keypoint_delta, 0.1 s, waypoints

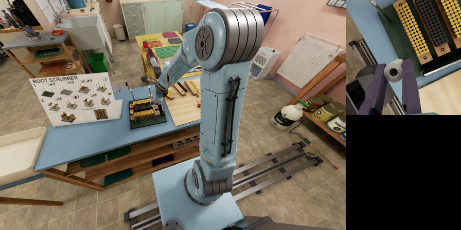R -111 468 482, -54 84 0, 0 0 100, 21. Base. Head -19 52. Camera 665, 0 78 62, 100 0 0

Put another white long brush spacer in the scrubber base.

R501506500499500520499500479 B500501500 E497499
